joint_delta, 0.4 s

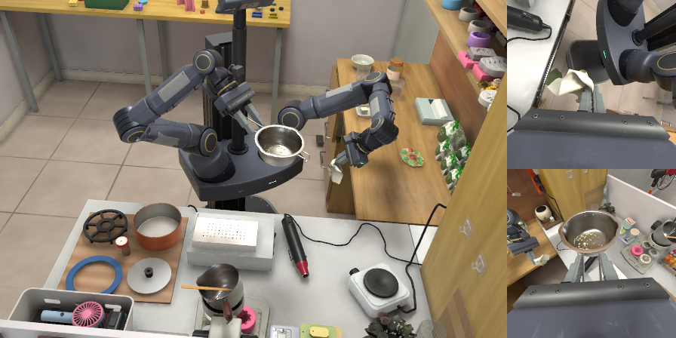R joints 55 35 134 92 113 -89 32, 410 -147 430, 70 34 -62, 44 -90 0, 33. L joints 44 44 76 87 -26 104 117, 385 189 172, -46 -34 -82, -88 29 38, 2. Torso joints 361. Base. Camera 1347 -624 1165, -68 35 -65, 43 90 3

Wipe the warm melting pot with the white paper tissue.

R586477528537441474608496 L540452502535360475423502
